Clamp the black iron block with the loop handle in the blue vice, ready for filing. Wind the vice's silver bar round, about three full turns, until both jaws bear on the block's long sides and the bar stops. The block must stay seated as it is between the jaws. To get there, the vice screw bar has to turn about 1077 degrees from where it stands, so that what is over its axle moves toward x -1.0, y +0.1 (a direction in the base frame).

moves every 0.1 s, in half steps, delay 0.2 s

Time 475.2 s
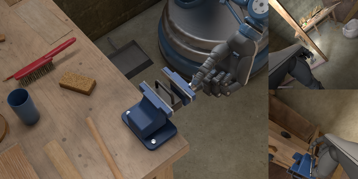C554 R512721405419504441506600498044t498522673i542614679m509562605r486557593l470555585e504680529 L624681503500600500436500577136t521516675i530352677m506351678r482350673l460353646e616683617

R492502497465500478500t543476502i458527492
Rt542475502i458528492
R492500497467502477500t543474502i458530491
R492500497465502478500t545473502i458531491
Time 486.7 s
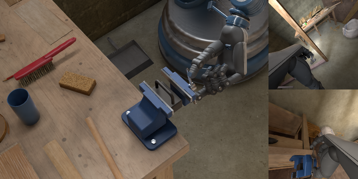C554 R512721406421502439532587462042t493527670i542619679m509562605r486557593l470555585e496681544 L624681503500600500436500577136t521516675i530352677m506351678r482350673l460353646e616683617

R490504501469500475500t529472502
Rt528473502
R490502501469502475500t524473502
R490504501469502475500t529472503
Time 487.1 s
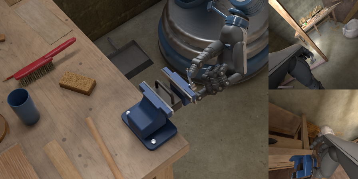C554 R512721406421502439533586461042t493527670i542619679m509562605r486557593l470555585e495681544 L624681503500600500436500577136t521516675i530352677m506351678r482350673l460353646e616683617

R490504501469502475500t528472502
Rt525473502
R490502501469502475500t526473502
Rt531473502
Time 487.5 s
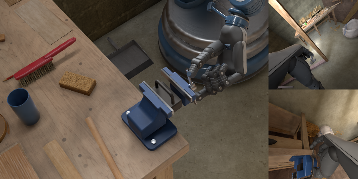C554 R512721406421502439533585459042t493527670i542619679m509562605r486557593l470555585e495681545 L624681503500600500436500577136t521516675i530352677m506351678r482350673l460353646e616683617

R490504501469500475500
Rt526473502
Rt531473502
R490504501469500475500t529474502
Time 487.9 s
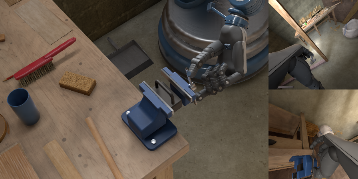C554 R512721406421502439534584458042t493527670i542619679m509562605r486557593l470555585e495681545 L624681503500600500436500577136t521516675i530352677m506351678r482350673l460353646e616683617

Rt526474502
Rt524473502
R490504501469502477500t529472503
Rt528474502
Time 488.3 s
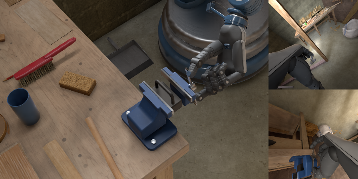C554 R512721406421502439535583457042t493527670i542619679m509562605r486557593l470555585e495681546 L624681503500600500436500577136t521516675i530352677m506351678r482350673l460353646e616683617

R490502501469500477500t525474502
R490502501469500477500t526473502
Rt525474502
R490504501471500477500t526473503
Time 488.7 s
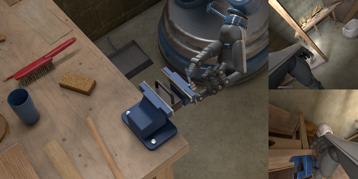C554 R512721406421502439536582456042t493527670i542619679m509562605r486557593l470555585e495681546 L624681503500600500436500577136t521516675i530352677m506351678r482350673l460353646e616683617

R490504501469500477500t525473503
Rt526473503
Rt525473502
R490502499472500479500t526473502
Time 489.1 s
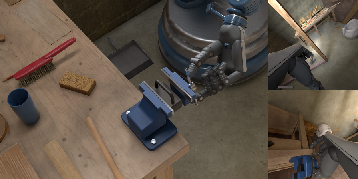C554 R512721406421502439537581455042t492527670i542619679m509562605r486557593l470555585e495681547 L624681503500600500436500577136t521516675i530352677m506351678r482350673l460353646e616683617

R490502499469500477500
Rt526473502
Rt525474502
Rt526473502
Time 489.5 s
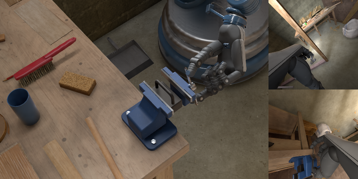C554 R512721406421503439538580454042t492526670i542619679m509562605r486557593l470555585e494681547 L624681503500600500436500577136t521516675i530352677m506351678r482350673l460353646e616683617

R490502499470500479500t525474502
Rt526473502
Rt526474502
Rt527473502
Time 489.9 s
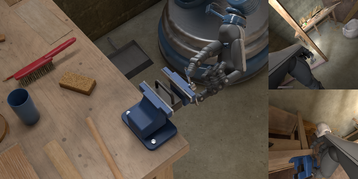C554 R512721406421503439539579453042t492526670i542619679m509562605r486557593l470555585e494681547 L624681503500600500436500577136t521516675i530352677m506351678r482350673l460353646e616683617

Rt525474502
Rt526473502
R490502499t525474502
R490502499472500479500t526473502
Rt525474502
R490502499470502479500t526473502
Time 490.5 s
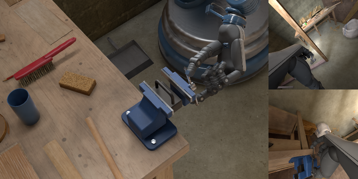C554 R512721407421502439539579453043t493526670i540619679m509562605r486557593l470555585e494681548 L624681503500600500436500577136t521516675i530352677m506351678r482350673l460353646e616683617

R490500499469502477500t525474502
Rt527473502
Rt526474502
R488502501470498479500t526473502
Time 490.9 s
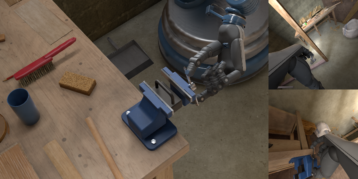C554 R512722407420503440540578451043t492526670i541619679m509562605r486557593l470555585e494681548 L624681503500600500436500577136t521516675i530352677m506351678r482350673l460353646e616683617

Rt525474502i458535488
R488502501470500479500t527473502
Rt526473502
hold
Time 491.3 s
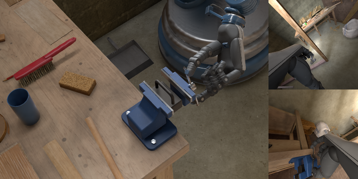C554 R512722407421502439540577450043t492526670i540619679m509562605r486557593l470555585e494681549 L624681503500600500436500577136t521516675i530352677m506351678r482350673l460353646e616683617

R488500501470498481500
hold
R488502501470500481500t526473502
R488502501470500481500i458534487
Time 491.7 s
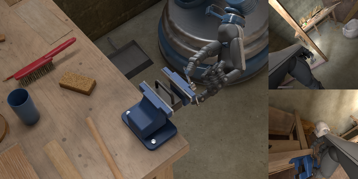C554 R512722407420503440541575449043t491527670i540620679m509562605r486557593l470555585e494681549 L624681503500600500436500577136t521516675i530352677m506351678r482350673l460353646e616683617

R488500501470498481500
hold
R488500501472498481500
hold
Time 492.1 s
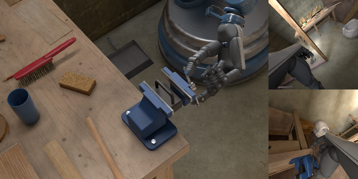C554 R512722407420503440542574447042t491527670i540620679m509562605r486557593l470555585e494681550 L624681503500600500436500577136t521516675i530352677m506351678r482350673l460353646e616683617

R488500501470498481500i458533488
Rt527473503
R488500501472500481500
R488500501472498481500
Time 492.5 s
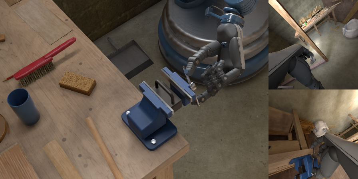C554 R512722407420503440543573447042t491527670i540620679m509562605r486557593l470555585e494681550 L624681503500600500436500577136t521516675i530352677m506351678r482350673l460353646e616683617

R488500501470498481500i459533488
hold
Ri459532488e491500527
R488500501472498483500e482498524
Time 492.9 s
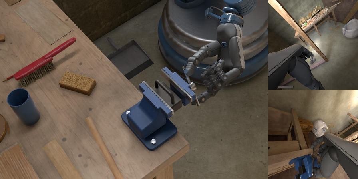C554 R512722407420503440544571445042t490527670i540620679m509562605r486557593l470555585e494681551 L624681503500600500436500577136t521516675i530352677m506351678r482350673l460353646e616683617

Re487498526
R488500501472498481500
Rt528472502
R488500501472498481500
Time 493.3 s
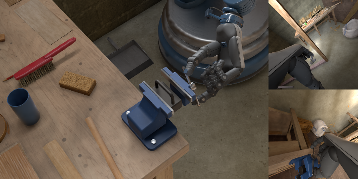C554 R511722407420503440544570444042t490527670i539620679m509562605r486557593l470555585e492681550 L624681503500600500436500577136t521516675i530352677m506351678r482350673l460353646e616683617

hold
R488500501472498483500
R488498501470498483500t528473503
R488498501i460532488
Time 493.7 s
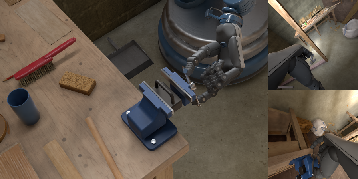C554 R511722407420503440545569443042t490527670i539620679m509562605r486557593l470555585e492681550 L624681503500600500436500577136t521516675i530352677m506351678r482350673l460353646e616683617

R488498501472498483500
Rt528473503
R488498501472496485500
R488498501472496483500
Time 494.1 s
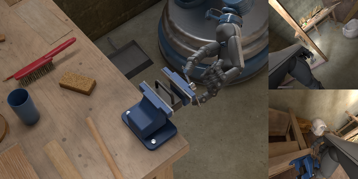C554 R511722407420503440546567442042t489527670i539619679m509562605r486557593l470555585e492681551 L624681503500600500436500577136t521516675i530352677m506351678r482350673l460353646e616683617

R490498501472498483500e486498524
R490498499472498483500e482496518
hold
R488498501472496485500
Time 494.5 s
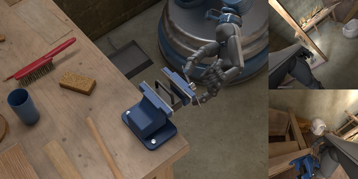C554 R511722407420503440546566441042t489527670i539620679m509562605r486557593l470555585e491681551 L624681503500600500436500577136t521516675i530352677m506351678r482350673l460353646e616683617

R488498501472496483500
hold
R490498501472498485500
R490498501472496483500i460533488
